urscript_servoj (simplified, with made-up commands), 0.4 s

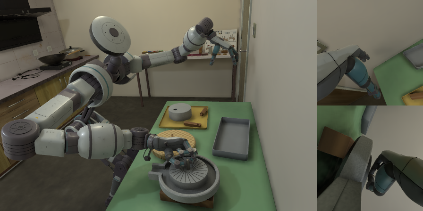R joints -7 90 22 129 -25 -54 30, 706 -525 125, 66 -74 -12, 75 65 14, 0, tips 24 43 133, 27 70 135, 9 56 79. L joints 121 47 -55 104 64 -98 46, 798 230 307, 0 0 -100, -100 0 0, 119, tips 22 14 152, 30 -130 154, 6 -130 154. Torso joints 277. Camera 841 -1159 678, -31 85 -42, 95 29 -10
right: servoj([-0.1256, 1.5648, 0.3905, 2.2545, -0.4315, -0.9434, 0.5218])
right: rq_move(255)
right: set_thumb([0.024, 0.043, 0.133])
right: set_index([0.027, 0.070, 0.135])
right: set_middle([0.009, 0.056, 0.079])
left: servoj([2.1203, 0.8282, -0.9559, 1.8090, 1.1209, -1.7058, 0.7999])
left: rq_move(0)
left: set_thumb([0.022, 0.014, 0.152])
left: set_index([0.030, -0.130, 0.154])
left: set_middle([0.006, -0.130, 0.154])
set_torso([0.277])

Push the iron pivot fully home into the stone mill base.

right: servoj([-0.1251, 1.5740, 0.3842, 2.2512, -0.4317, -0.9469, 0.5315])
right: set_thumb([0.026, 0.051, 0.130])
right: set_index([0.028, 0.062, 0.132])
left: servoj([2.1206, 0.8267, -0.9566, 1.8073, 1.1203, -1.7059, 0.7997])
